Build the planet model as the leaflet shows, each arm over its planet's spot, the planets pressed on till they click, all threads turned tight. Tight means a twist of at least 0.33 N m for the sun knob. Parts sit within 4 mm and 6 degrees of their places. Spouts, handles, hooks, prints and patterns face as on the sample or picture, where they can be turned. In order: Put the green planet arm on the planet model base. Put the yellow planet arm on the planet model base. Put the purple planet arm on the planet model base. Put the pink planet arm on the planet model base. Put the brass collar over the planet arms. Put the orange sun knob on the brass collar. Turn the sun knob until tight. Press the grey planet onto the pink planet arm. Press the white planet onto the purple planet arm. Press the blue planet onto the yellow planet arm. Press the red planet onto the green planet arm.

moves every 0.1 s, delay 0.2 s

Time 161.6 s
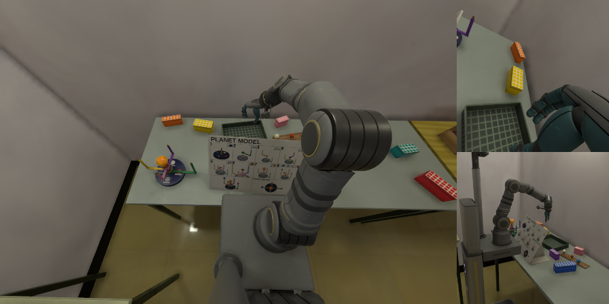C558 R526626372500600496428503569041t513513605i518566606m504566605e540546287

R552540520501500500500
R551542518502500500500
R549545517
R547546516
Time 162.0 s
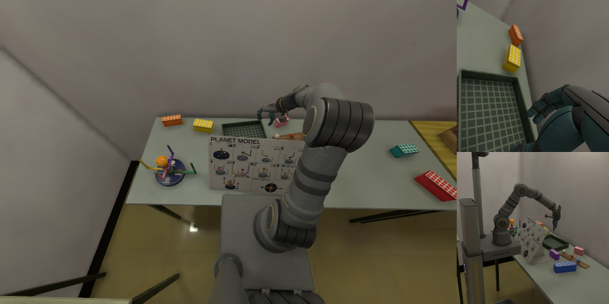C558 R545639379500600497428502569041t513513605i518566606m504566605e547553299

R544549514501501500500
R540549512502501500500
R530542508
R519531505
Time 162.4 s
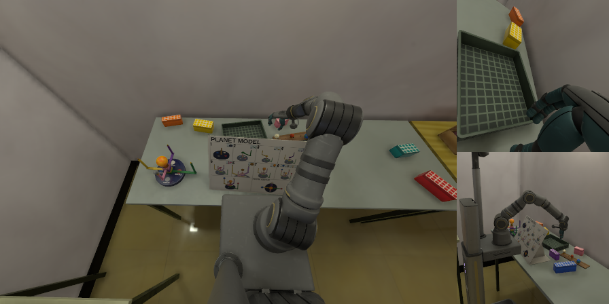C558 R562655385500600498428501569041t513513605i518566606m504566605e557565310

R509517503
hold
hold
hold
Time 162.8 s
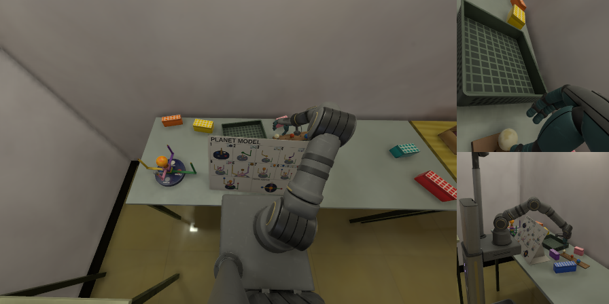C558 R571668387500600500428500569041t513513605i518566606m504566605e563575315

hold
hold
R499500499
hold
R499499499
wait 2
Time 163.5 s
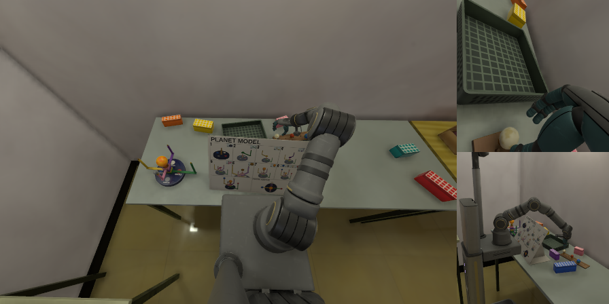C558 R571668387500600500428500570041t513513605i518566606m504566605e563575315

R500500500
hold
R500503500
R500508500
R500515500
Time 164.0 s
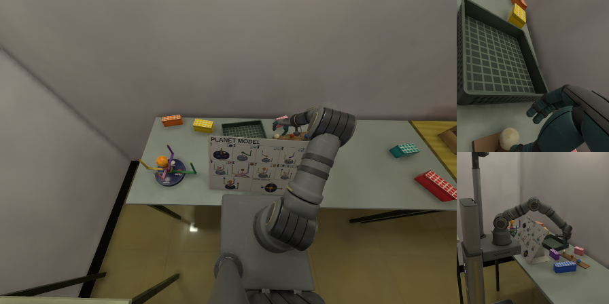C558 R571668387500600500428500570041t513513605i518566606m504566605e563575315

R500519500
R501519500
R501515500
R500510500
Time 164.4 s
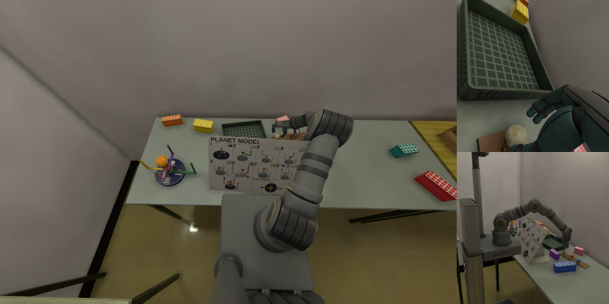C558 R570673387500600500428500569041t513513605i518566606m504566605e564577316

R500505500
hold
hold
hold
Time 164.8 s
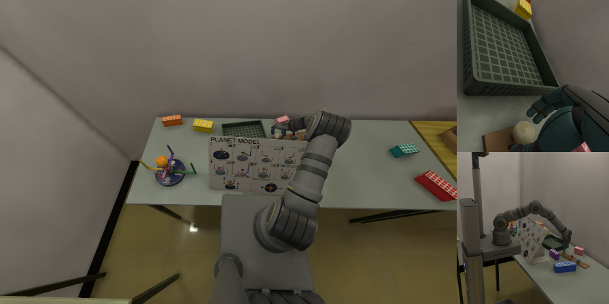C558 R570677387500600500428500569041t513513605i518566606m504566605e565580317

R500500500t500506500i500494500m499495500
hold
R500501500i500494500m500495500
Rt500505500i500493500m500495500
Rt500505500i500493500m500495500
Ri500493500m500495500
